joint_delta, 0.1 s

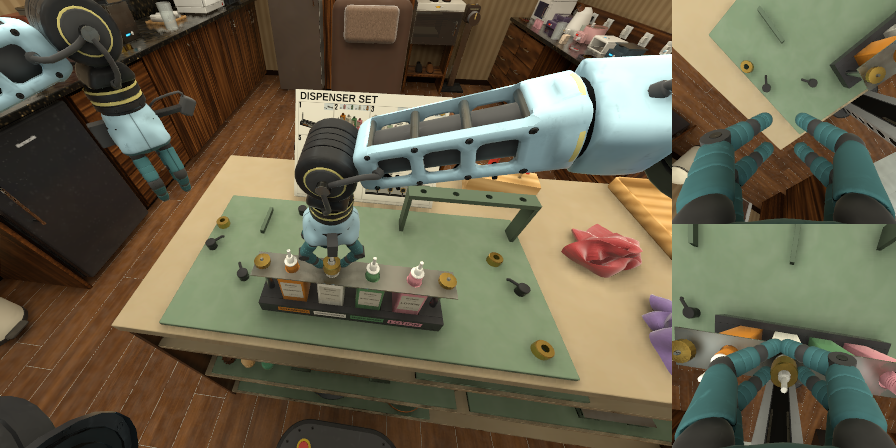R joints 121 6 -110 101 -70 68 -13, 400 56 167, 15 3 -99, 18 -98 0, 0, tips 18 -9 126, 19 3 125, -19 21 131, -19 -21 131. L joints 124 68 -106 100 -75 103 -98, 446 347 259, 0 0 -100, -65 -76 0, 23, tips 19 19 131, 19 -20 131, -19 -20 131, -19 20 131. Torso joints 700. Base. Camera 132 12 548, 66 9 -74, 13 -99 0

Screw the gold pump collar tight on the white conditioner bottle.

R539463464478552515821500t500505498i500494497m500474488r500526488 Lt500500500i500500500m500499500r500500500 B500500500
